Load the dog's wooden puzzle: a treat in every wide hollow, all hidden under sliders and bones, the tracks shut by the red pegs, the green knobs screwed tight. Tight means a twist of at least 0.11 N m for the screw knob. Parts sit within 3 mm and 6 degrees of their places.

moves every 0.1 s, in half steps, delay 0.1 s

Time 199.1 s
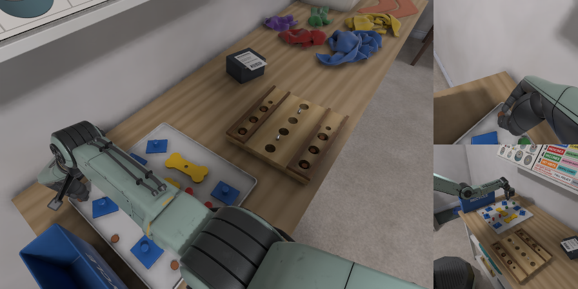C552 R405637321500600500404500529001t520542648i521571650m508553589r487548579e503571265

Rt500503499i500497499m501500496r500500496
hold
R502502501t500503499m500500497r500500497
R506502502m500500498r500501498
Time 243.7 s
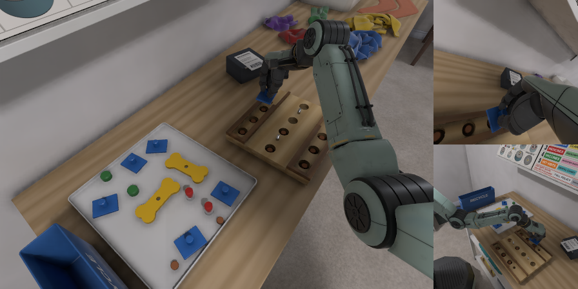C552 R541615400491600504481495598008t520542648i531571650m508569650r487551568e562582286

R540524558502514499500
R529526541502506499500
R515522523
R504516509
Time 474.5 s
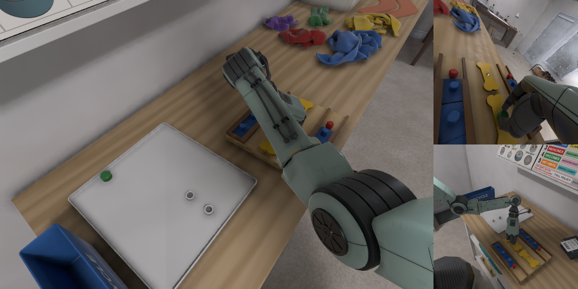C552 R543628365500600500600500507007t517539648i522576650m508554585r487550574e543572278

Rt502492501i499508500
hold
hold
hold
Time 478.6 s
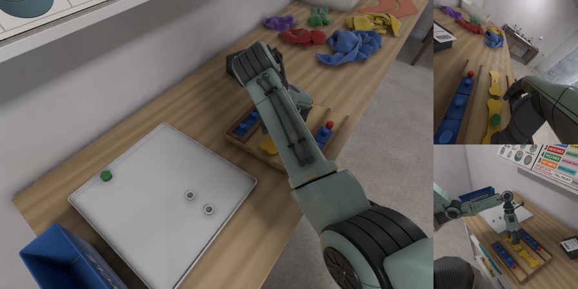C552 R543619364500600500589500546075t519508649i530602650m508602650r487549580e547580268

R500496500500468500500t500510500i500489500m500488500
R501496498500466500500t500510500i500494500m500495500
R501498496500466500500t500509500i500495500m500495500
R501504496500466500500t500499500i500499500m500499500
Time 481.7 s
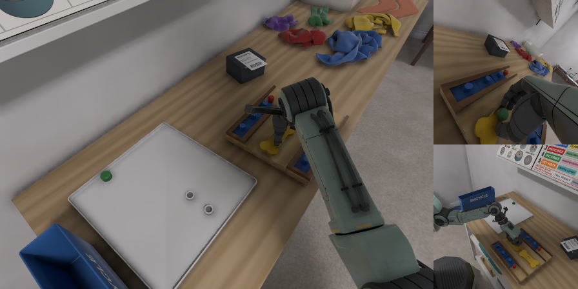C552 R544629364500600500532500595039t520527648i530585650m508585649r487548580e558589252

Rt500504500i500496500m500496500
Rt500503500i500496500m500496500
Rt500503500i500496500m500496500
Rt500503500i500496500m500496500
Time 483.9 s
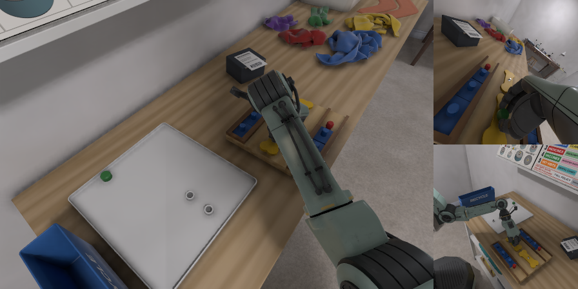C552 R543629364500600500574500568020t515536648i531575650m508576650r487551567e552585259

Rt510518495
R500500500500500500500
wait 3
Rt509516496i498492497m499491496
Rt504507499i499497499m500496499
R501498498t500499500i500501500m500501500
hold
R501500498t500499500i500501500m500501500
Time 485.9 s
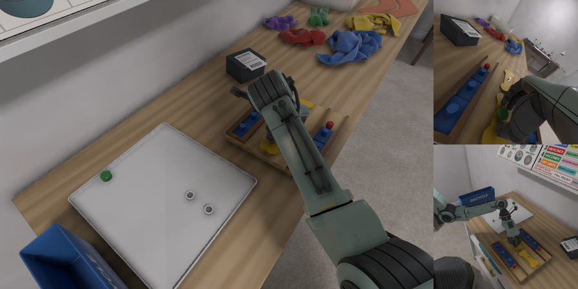C552 R543629364500600500574500568040t519527648i531586650m508586650r487548578e552585260

R500486500r500500501
R496470499
R475452493500498500500
R448438484500496500500
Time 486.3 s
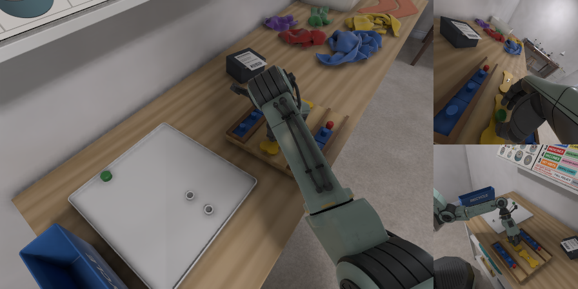C552 R543626364500600500574500568040t519527648i531586650m508586650r487548580e552585260

R423446478500488500500
R406466473498480499500
R398482471498476499500
R396492470500476500500
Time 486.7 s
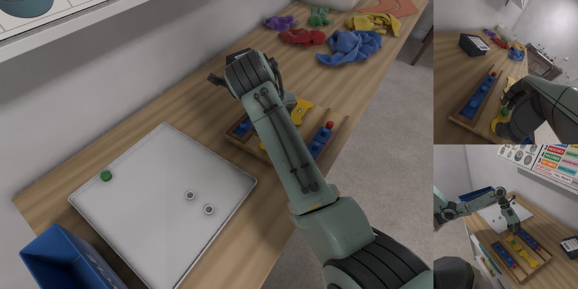C552 R528615359500600500567500574040t519527648i531586650m508586650r487549580e546584260

R396496470499474502500
R396498470499474502500
R396500470499474502500
R396502470499474502500
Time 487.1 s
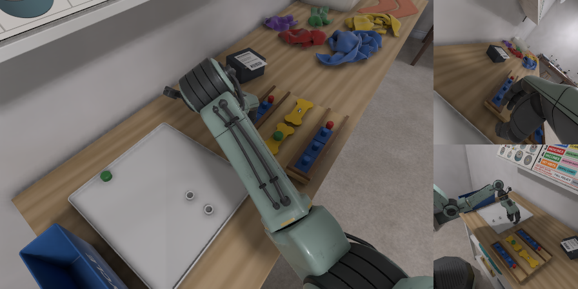C552 R505614353500600500552500585040t519527648i531586650m508586650r487549580e539583257

R396500470500474500500
R396498470500476500500
R396500470499476502500
R396500470499474502500
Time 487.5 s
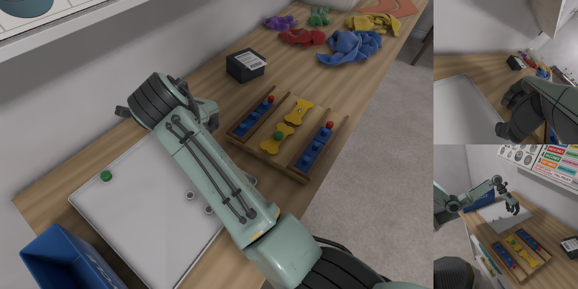C552 R482614346501600500535499594040t519527648i531586650m508586650r487549580e531581255

R398502471499474502500
R398504471499476502500
R410508474499482502500
R427510479499488502500
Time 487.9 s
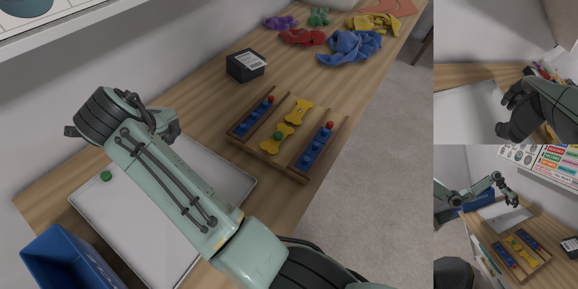C552 R459614340501600500516500599040t519527648i531586650m508586650r487549580e522577255

R450512485499492502500
R471510492
R488508497
hold
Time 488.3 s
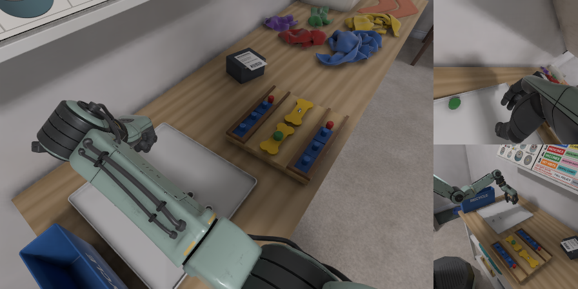C552 R447617336500600500510500600040t519527648i531586650m508586650r487549580e516573255

hold
hold
hold
R500498500
Re498508501
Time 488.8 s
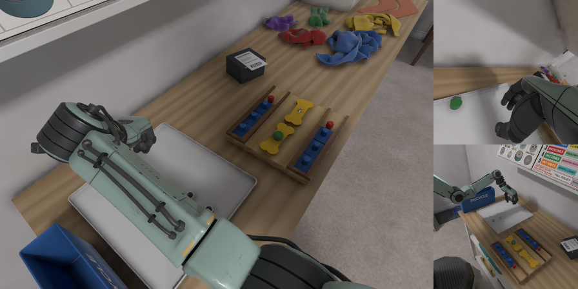C552 R447617336500600500510500599040t519527648i531586650m508586650r487549580e516573255

Re498516501
Re498520501
Re495520503
Re495524503
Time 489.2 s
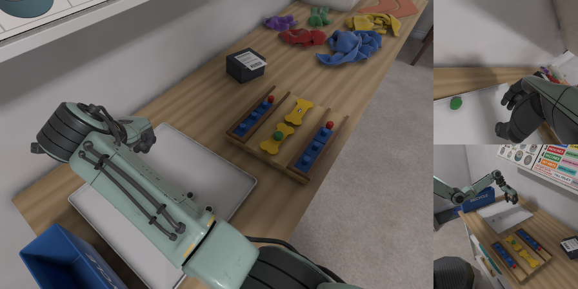C552 R446617336500600500510500599040t519527648i531586650m508586650r487549580e516576255

R500498500e495526505
Re493530504
Re492532506
Re492532506
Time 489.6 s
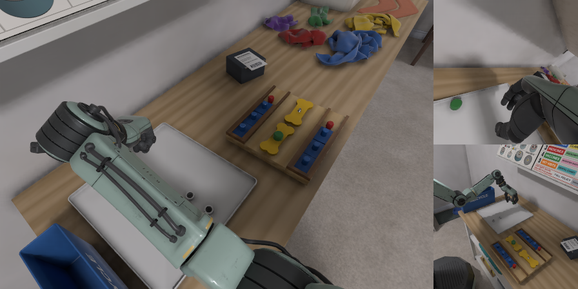C552 R446617336500600500510500599040t519527648i531586650m508586650r487549580e514582256

Re490530506
Re490530508
Re490530508
Re490530508
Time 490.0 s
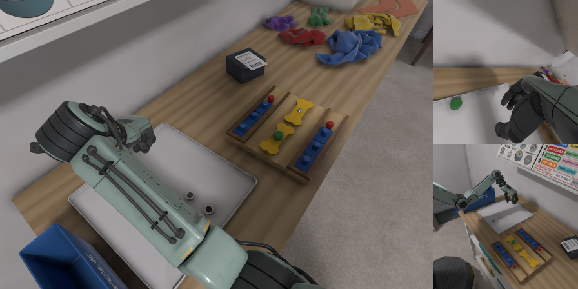C552 R446617336500600500510500600040t519527648i531586650m508586650r487549580e513589257

Re490530508
Re490528508
Re490526508
R500500500e490524508
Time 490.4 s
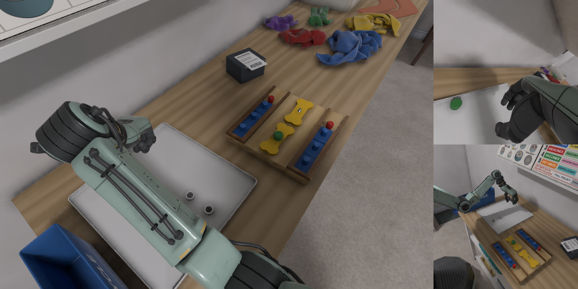C552 R446617336500600500510500600040t519527648i531586650m508586650r487549580e510596259

Re492520506
R500502500e493516504
Re495512503
hold
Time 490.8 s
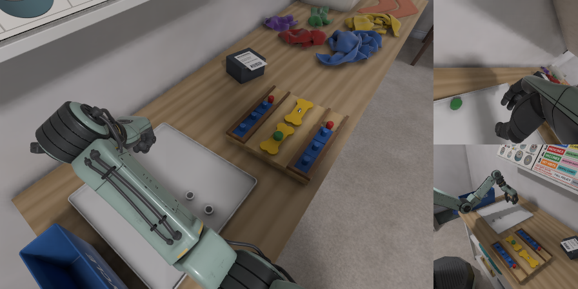C552 R446617336500600500510500600040t519527648i531586650m508586650r487549580e508600260

Re498506501
hold
hold
hold
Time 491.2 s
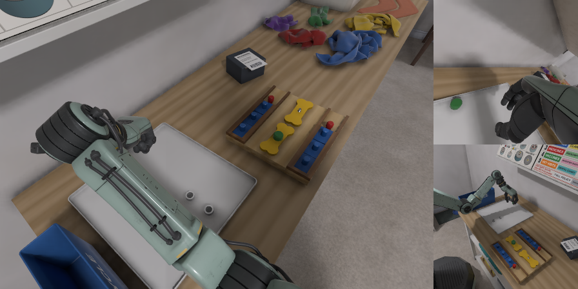C552 R446617336500600500510500599040t519527648i531586650m508586650r487549580e508602261

hold
Rt500499501i500501501
Rt500492502i498510502m499492496
Rt500478502i495524502m498474476
Rt500467500i493529500m499470456
Rt501472499i492525498m501477450
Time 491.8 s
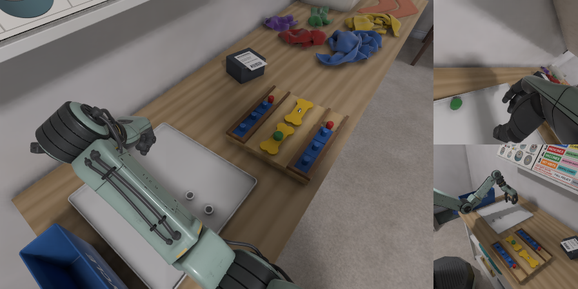C552 R446617336500600500510500599052t519513651i528602652m506567636r487549580e508602261

Rt500480497i493517496m502491467
Ri496509497m501499484
Rm500499493
Rm500500496
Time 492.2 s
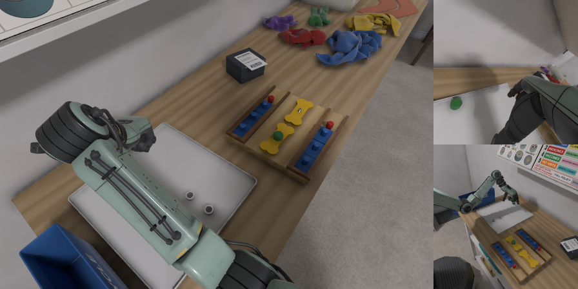C552 R446617336500600500510500599081t519488648i520624649m508553593r487549580e508602261

Rt500499500
R496500501500502500500t500507501i499491502
R483500502t501511501i500488501
R463502500500506500500t501512501i500486501
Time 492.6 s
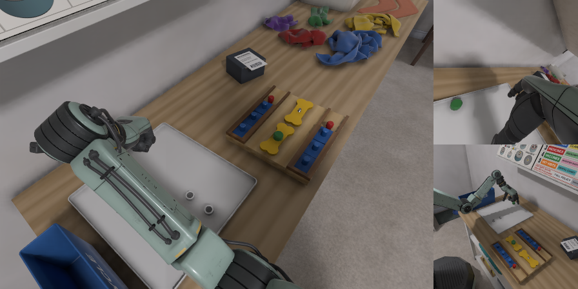C552 R446617337500600500511500599078t519489648i519620649m508553590r487549580e508601261

R438504500500514500500t500509501i500489500
R426504499502518501500t500507500i500490500
R432506500502518501500i500489500
R438510500502516501500t500502498i500489500
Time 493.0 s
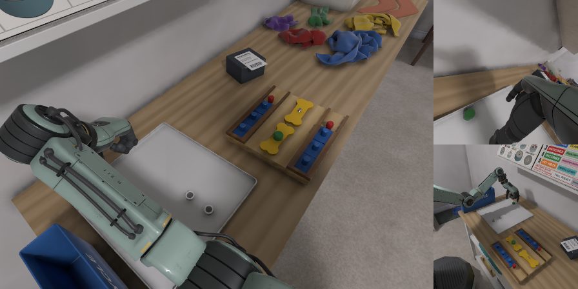C552 R432618337500600500521500598056t520503650i520605650m508553590r487549580e499592262

R444510502502514501500t500504499i500489500
R450514501499512502500t500507500i500489500
R458518501499510502500t500510500i500489500
R471518501t500511500i500495500
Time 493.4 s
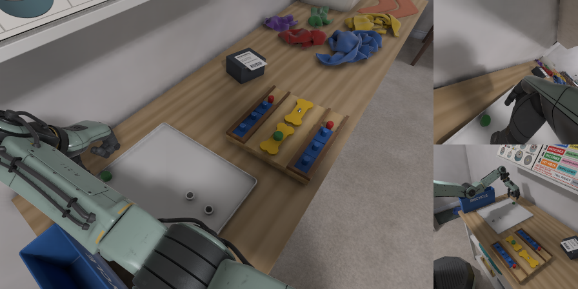C552 R421621337500600500531500595044t520508649i520591650m508552590r487549580e489578263

R484514500t500512500i500496500
R494508498t500512500i500497500
Rt500511500
Rt500502500i500495500m500500499r500500499
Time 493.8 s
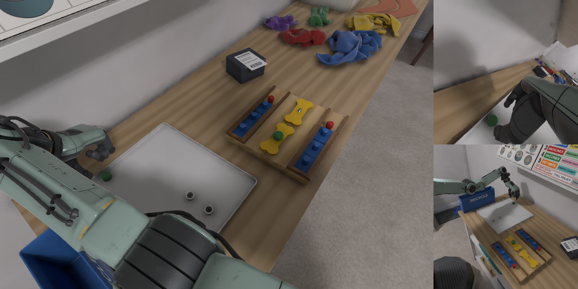C552 R418624337500600500532500595028t520522649i520586650m508552590r487549580e486572264

Ri500499500m500500499r500499500
Rt500501500m499500500r500500501
Ri500499500m500500501r500500501
Rt501509499i501492499m500500498r500501498
Rt500502500i500501500m501500500r500500499
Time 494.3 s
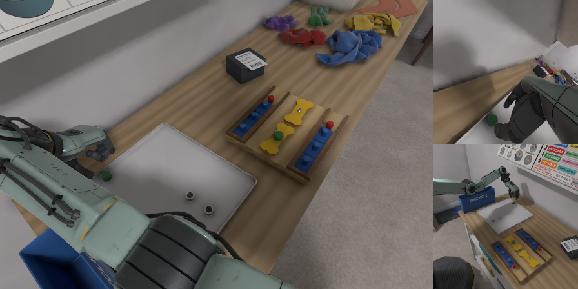C552 R418624337500600500532500595024t520525649i520584650m508552589r487548580e486572263

hold
Rm500500502r500500501
R500502500i499502500r500500501
R500512500
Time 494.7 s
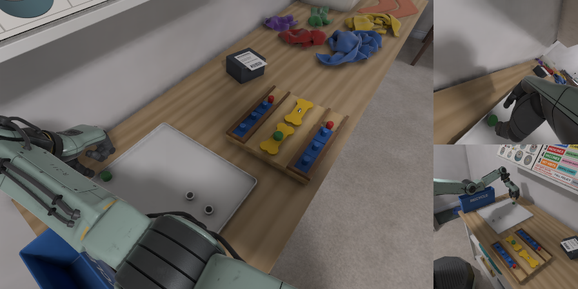C552 R418624337500600500532500595021t520528649i520584650m509552589r487548579e486572263

R500524500
R502538501
R499546502
R500544500
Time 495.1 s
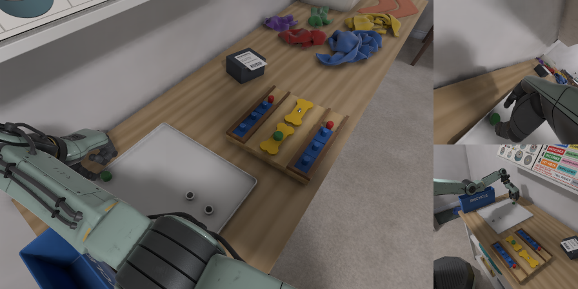C552 R418629337500600500532500595022t520527649i520585650m508552590r487548580e486573263

R500532500
R500522500
R500512500
R500506500
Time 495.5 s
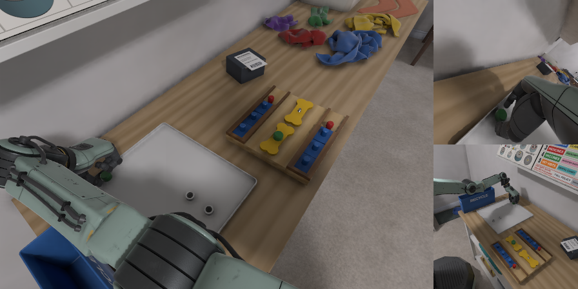C552 R418637337500600500532500595022t520527649i520585650m508552590r487548580e486572264

hold
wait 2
Rt500504500i501497500
Rt500506500i501496500
hold
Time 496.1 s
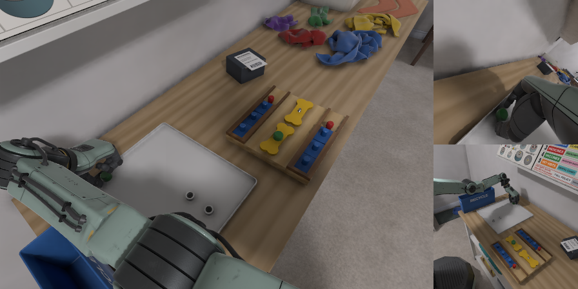C552 R418637337500600500532500595021t520528649i520584650m508552590r487548580e486572264

Rt500505500i500496500
Rt500504500i500496500
Rt500504500i500496500
Rt500502499i500498499m500500499
Rt500506498i501494498m500500497r500500497
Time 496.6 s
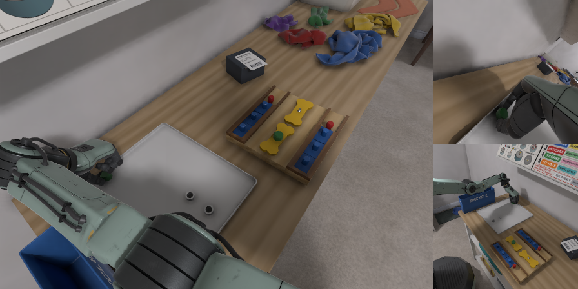C552 R418637337500600500532500595013t520534649i520580650m508552590r487548580e486572264

Rt500510497i501490497m500499496r500500496
Rm500500496
Rt501510498i501490498m500500496r500500496
R500490500m500500496
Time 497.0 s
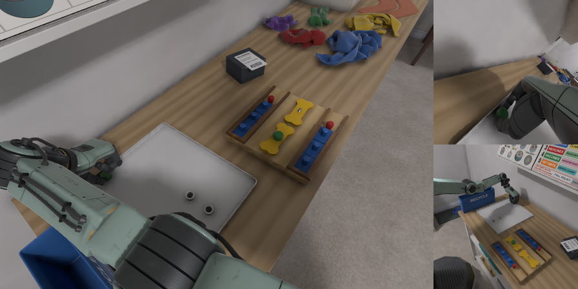C552 R418637337500600500532500595011t519535648i520578649m508552586r487548576e486572264

R500474500m500500496r500500497
R508454502m500500496r500501497
R519438507
R530432512500498500500m500500496r500501497
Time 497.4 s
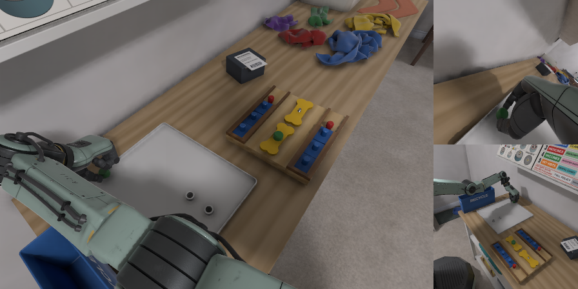C552 R418632337500600500532500595011t519535648i520578650m508552581r487549573e487574263

R543446516500494500500
R556466521501490498500m500501497r500501497
R564476525501488498500
R573482528500482500500
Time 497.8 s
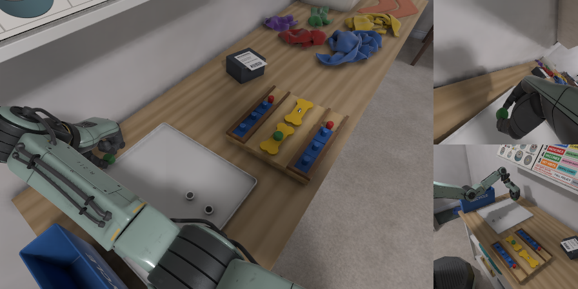C552 R427620341500600501528500596011t519535648i520578650m508552577r487550569e493583264

R582490532498476499500m500501499r500501499
R590496534499474498500
R597498538501470498500
R603502540500468500500
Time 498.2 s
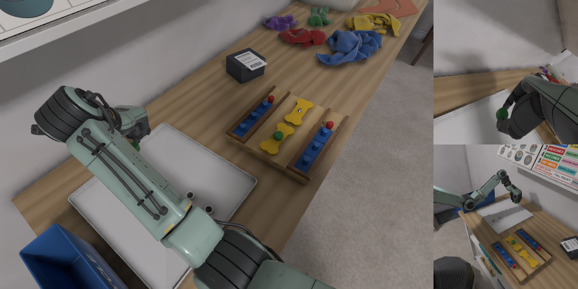C552 R445617347500600500512500599012t519535648i520578650m508554576r487551568e506596267

R605502540500468500500
R605500540498468499500
R603500540498468499500
R603500540500468500500
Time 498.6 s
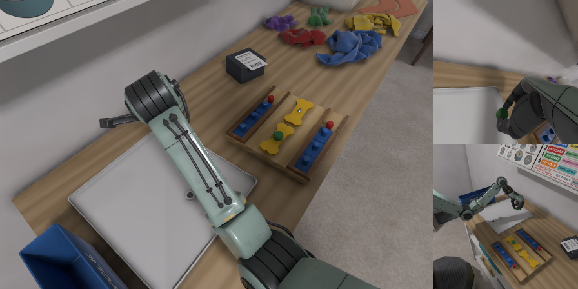C552 R468617356500600500487500599012t519535648i520578650m508554576r487551568e523606270

R604500538500468500500
R604500538500468500500
R605500540500468500500
R605500540500470500500
